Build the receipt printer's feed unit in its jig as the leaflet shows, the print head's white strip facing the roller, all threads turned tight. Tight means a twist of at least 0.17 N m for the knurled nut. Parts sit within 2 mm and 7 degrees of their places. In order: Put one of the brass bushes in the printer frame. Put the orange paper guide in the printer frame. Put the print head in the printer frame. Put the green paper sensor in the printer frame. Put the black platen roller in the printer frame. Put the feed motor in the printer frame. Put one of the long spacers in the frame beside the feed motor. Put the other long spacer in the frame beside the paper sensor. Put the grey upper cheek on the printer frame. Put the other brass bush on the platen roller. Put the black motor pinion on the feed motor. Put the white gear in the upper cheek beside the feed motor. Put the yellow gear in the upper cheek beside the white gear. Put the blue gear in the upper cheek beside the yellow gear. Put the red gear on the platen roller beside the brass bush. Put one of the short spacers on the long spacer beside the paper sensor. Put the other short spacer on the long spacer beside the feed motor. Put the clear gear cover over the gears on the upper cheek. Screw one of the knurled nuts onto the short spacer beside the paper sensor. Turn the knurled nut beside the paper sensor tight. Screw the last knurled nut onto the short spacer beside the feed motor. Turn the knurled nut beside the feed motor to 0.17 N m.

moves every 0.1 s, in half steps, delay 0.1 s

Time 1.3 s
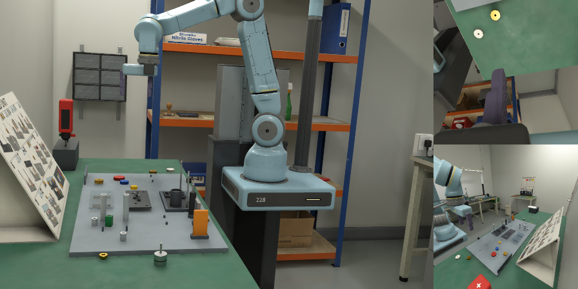C510 R448530624500600500402500479072e523454645

hold
B503500500
B511500500
B522500500
B534500500
B543500500
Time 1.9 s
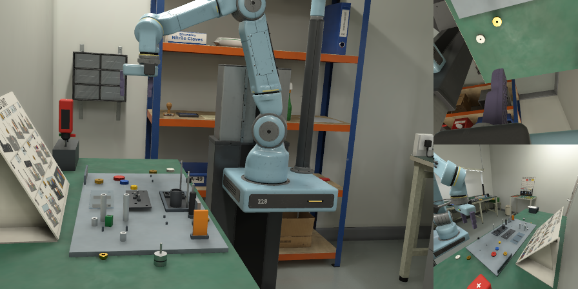C510 R449530618500600500402500479072e523454641

B551500500
B558500500
B562500500
B564500500
B564500500
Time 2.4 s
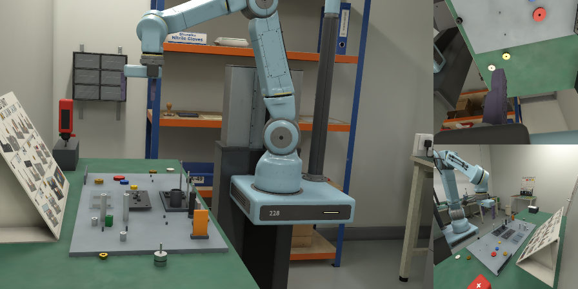C510 R455530589500600500402500479072e529454613

B563500500
B560500500
B553500500
B546500500
B538500500
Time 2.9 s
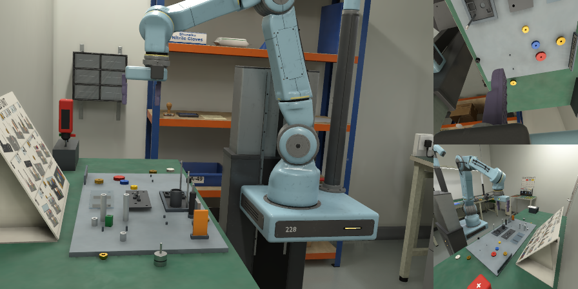C510 R462530558500600501402500479072e536454581

B528500500
B516500500
hold
hold
R501500502500500500460 B500500500
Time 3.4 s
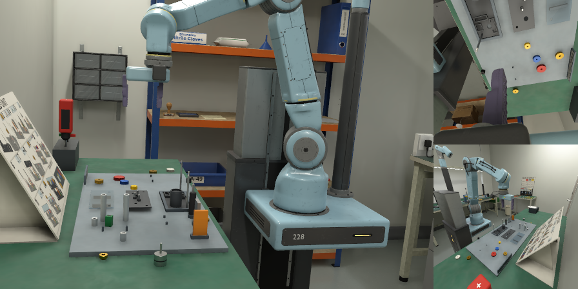C510 R464530548500600501402500479072e539454568

R506498495500500500460
R514498486503502500460
R528522474503504500460
R542550463504506502500
R553570454506506501500
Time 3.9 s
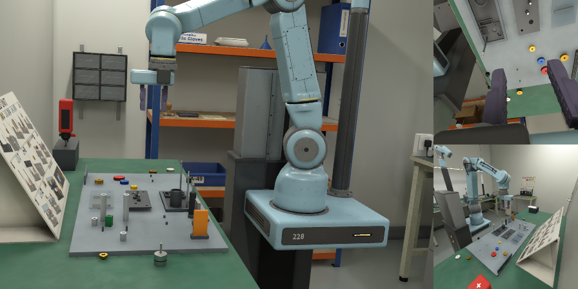C510 R469533544500600502402500481032e541453567

R559578449506506501500
R560582448507508502500
R560582448507508502500
R562582446508508501500
R560582448507508499500
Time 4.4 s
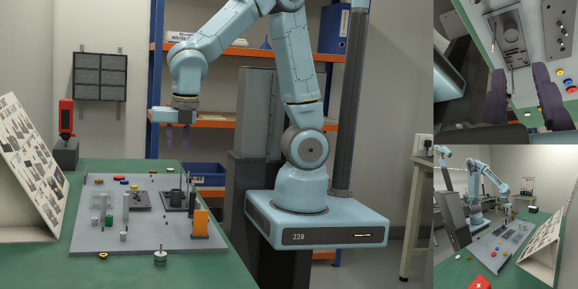C510 R484555530499600509401500488026e539454562

R557582450506508501500
R556584451506508501500e449524454
R553584454506506501500e447528445
R546580462504506502500e452532439
R531564475503504500500
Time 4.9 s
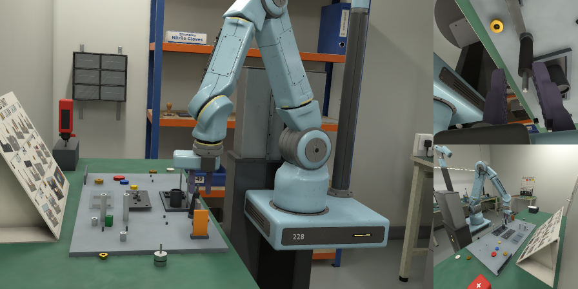C510 R498576516498599515400499494028e526459550

R524574491
R496502498502500499500
R490494516501502494503
hold
hold
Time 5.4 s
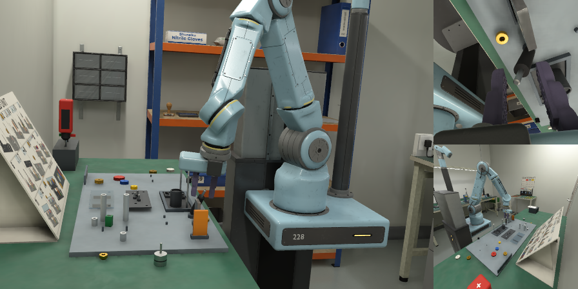C510 R500577514493598516400494495030e529460546

R499496498
R498496501501500502500
R496498498509500511500
R495496497517500520500
R493494495520498528500
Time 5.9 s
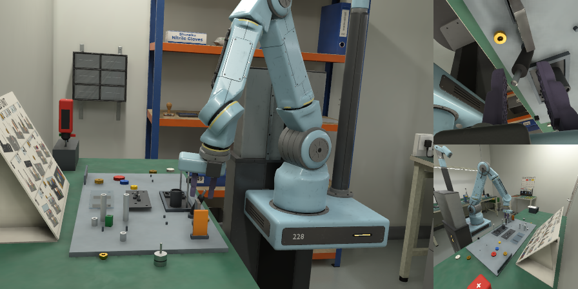C510 R499577514489597520401490495030e528460545

R493496498523498531500
R493498498521500529500
R493500498518500524500
R494498499511498514500
R497498500
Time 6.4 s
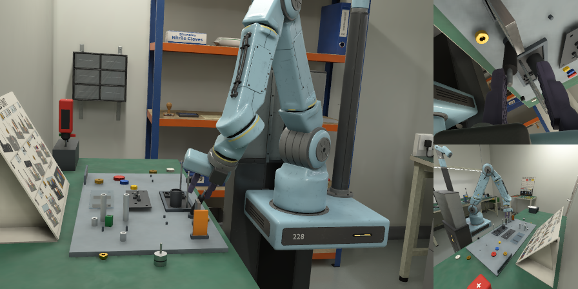C510 R498576513467587536406468490030e533462534

R497500500
hold
R500500500500500500470
hold
hold
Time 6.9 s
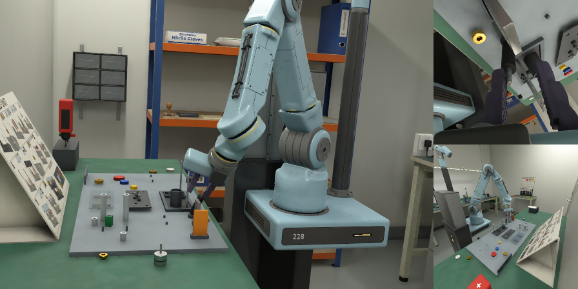C510 R497576513466586537406467489026e533462533

hold
hold
hold
hold
hold
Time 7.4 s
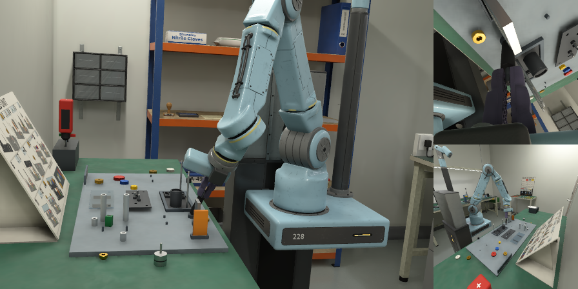C510 R497576513465586537406467489005e533462533

R497498503493500495500
R495496507485502489500
R490494510479500481500
R487492513475500476500
R486494514474500475500
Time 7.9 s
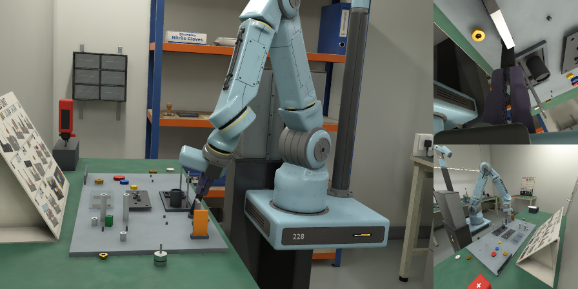C510 R496575515475593527403476493004e533460539

R486494514473500473500e477490557
R487496516474500475500e473494556
R489496515474500478500
R490498510480500482500
R494500505488500489500
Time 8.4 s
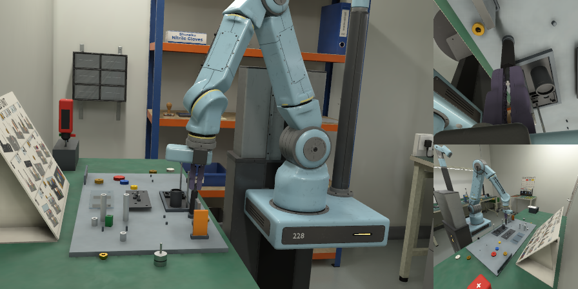C510 R492573519497600503400497496004e528458554

R497500503495500494500
hold
hold
hold
R500502500499500498500
R498502501497502497500
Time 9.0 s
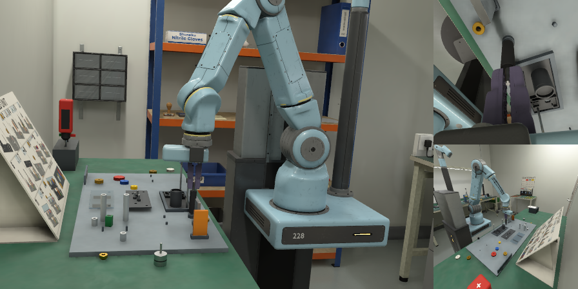C510 R492573519501600499400501496004e526458557

R498502501
R500504500
hold
R500502500
hold
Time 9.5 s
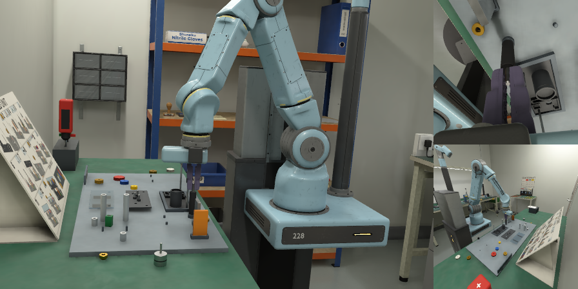C510 R492574519502600498400502497004e525459558

hold
R500502500
R500502500500500500510
R500502500500500500507
hold
hold
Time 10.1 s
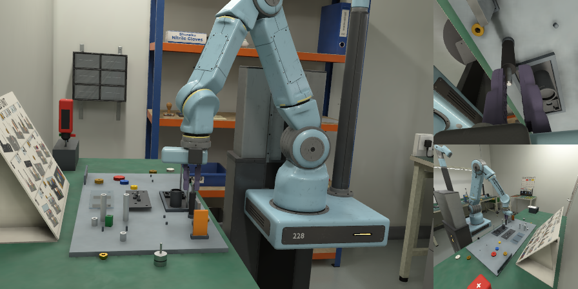C510 R492575519502600498400502497013e524459557

hold
R502496499
R503490500
R501470502
R502452499
R516446492508498501500
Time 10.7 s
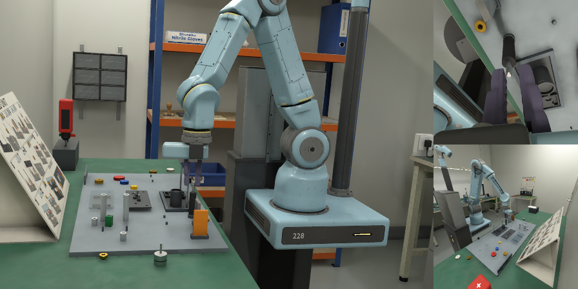C510 R492570519502600498400502497013e527458558

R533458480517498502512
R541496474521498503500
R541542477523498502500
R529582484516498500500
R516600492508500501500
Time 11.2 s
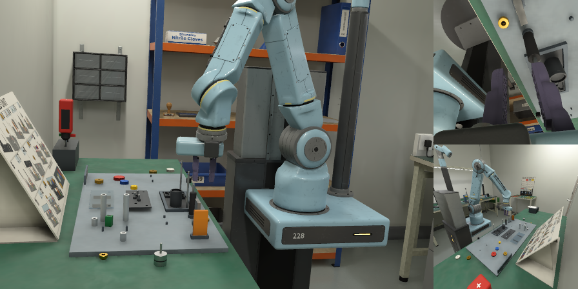C510 R500570514500599514400500495025e532456553

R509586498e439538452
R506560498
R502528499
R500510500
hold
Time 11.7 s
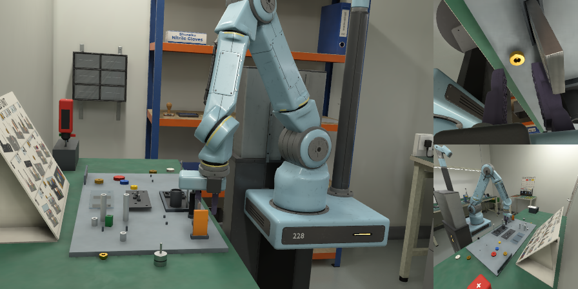C510 R502586513500599516400500496025e519464542

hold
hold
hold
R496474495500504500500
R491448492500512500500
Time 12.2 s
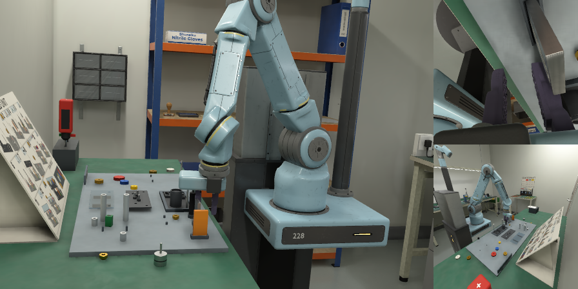C510 R502586514500599516400500496025e519464542

R484430484500526500500
R477430475502540499500
R467448463502558499500
R456474453500572500500
R451498447500580500500
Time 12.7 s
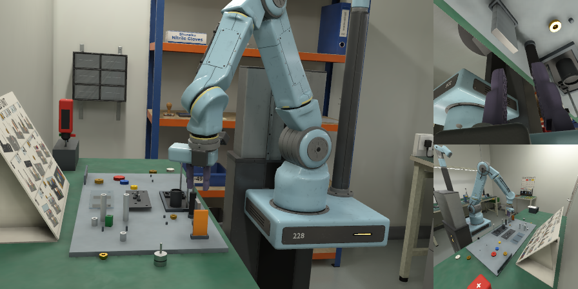C510 R496570507505599515405500532025e525460546

R453508446500582500500e456530469
R454514447500580500500
R452518449500580500500
R454518447500580500500
R451518447500580500500
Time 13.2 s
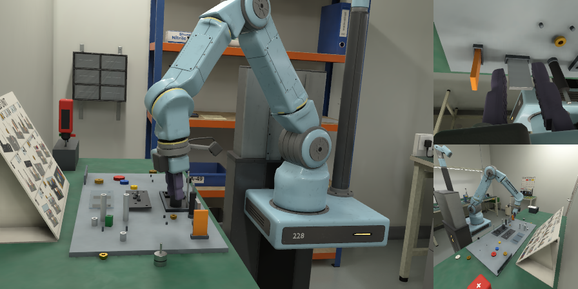C510 R483573492514599508454499589025e515468538

R451518447500580500500
R451520447498580501500
R451518447498580501500
R450518448500580500500e479536465
R450518448500580500500
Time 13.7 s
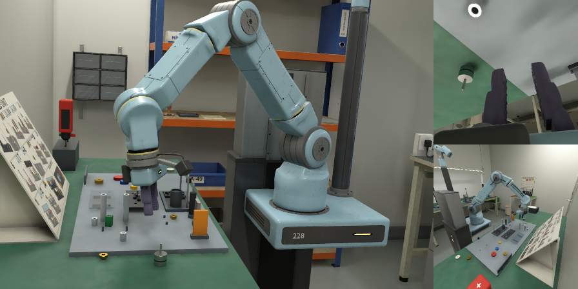C510 R469578478515599497528499596025e509477527

R448520447498582501500
R450520445498580501500
R450518448500580500500
R452518451500576500500
R456518456498568501500
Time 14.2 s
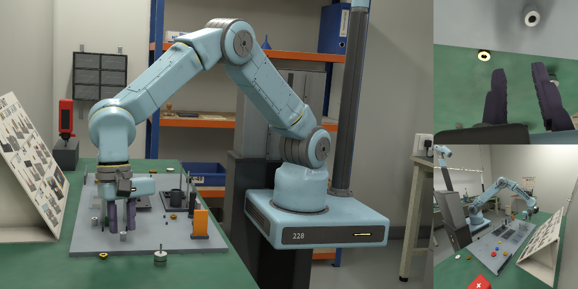C510 R455583464508599488586499551025e506488515

R470526470498548501500
R484530484498526501500
R495522494500510500500
hold
hold
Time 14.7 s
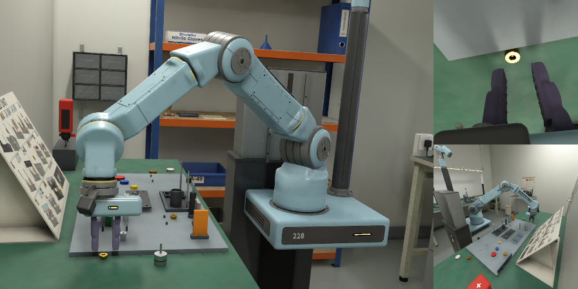C510 R450589458504599486598499522025e505496507

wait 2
R498508501
R498516504
R498516504
R500510500498502501500
R502508499
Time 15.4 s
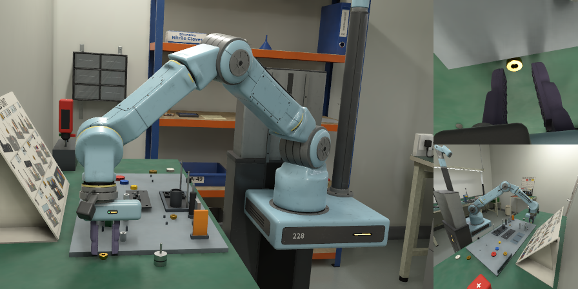C510 R450591459504599486598499522025e504497507

R503508500500500500500e495502504
Re495500504
hold
hold
R500502500500500500483
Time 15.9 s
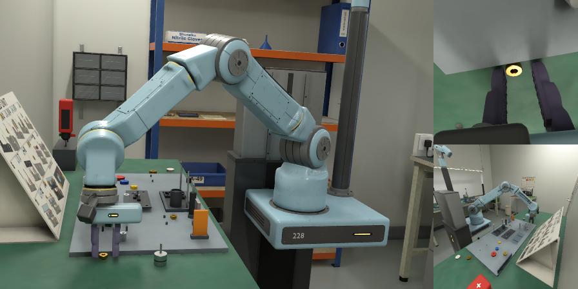C510 R450592459503599485598500522025e503497507

hold
R500500500
hold
hold
hold
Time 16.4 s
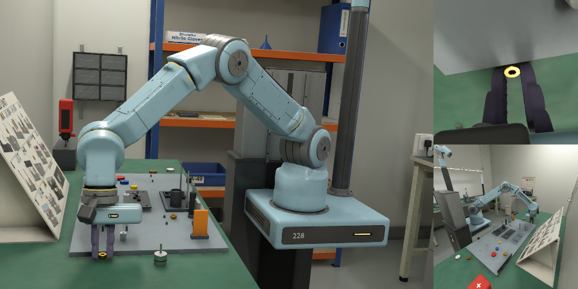C510 R450593459503599485598500522014e503498507

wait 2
R501476502
R504454507500496500500
R508442532500484500500
R517446561500472500500
R524454589500460500500
